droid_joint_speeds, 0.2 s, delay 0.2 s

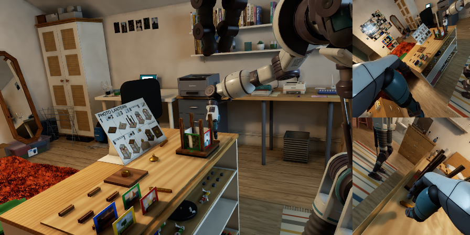R joints -8 67 7 67 109 -84 -112, 355 -746 54, 0 0 -100, 20 98 0, 25, tips 21 35 153, 34 81 154, 9 81 154. L joints 90 127 -56 135 132 -72 -32, 247 454 572, 0 0 -100, -71 70 0, 119, tips 22 14 152, 30 -130 154, 6 -130 154. Torso joints 558. Base. Camera 294 758 568, 17 -95 -25, -98 -16 -8

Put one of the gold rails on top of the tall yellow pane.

[0.01, -0.02, -0.02, 0.01, -0.04, 0.04, 0.03, 0.79, 0.000, 0.000, 0.000, 0.000, 0.000, 0.000, 0.000, 0.000, 0.000, 0.00, 0.00, 0.00, 0.00, 0.00, 0.00, 0.00, 0.00, 0.000, 0.000, 0.000, 0.000, 0.000, 0.000, 0.000, 0.000, 0.000, 0.000, 0.000, 0.000, 0.00]
